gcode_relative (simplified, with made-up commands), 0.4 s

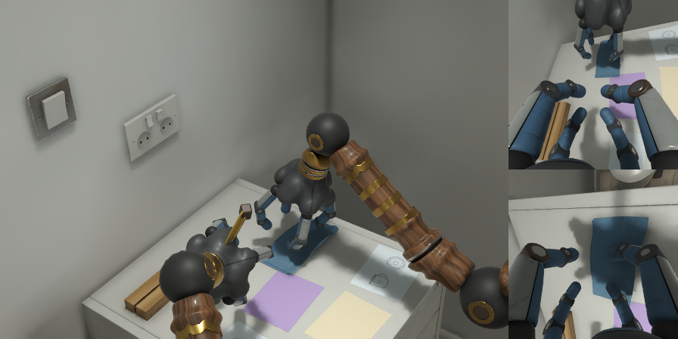R 757 -204 805, 34 -1 -94, -65 72 -25, 74, tips 0 -47 179, 47 0 179, 0 47 179, -47 0 179. L 719 20 892, 31 -75 -59, -78 -55 30, 42, tips 0 31 179, 31 0 179, 0 -31 179, -31 0 179. Camera 67 759 1775, 52 -64 -57, -80 -60 -5

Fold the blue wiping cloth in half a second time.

T1 G91 G1 X-1.0 Y1.2 Z-18.1 A0.0 B0.0 C0.0 S74.2
T2 G91 G1 X0.0 Y0.0 Z0.0 A0.0 B0.0 C0.0 S42.1
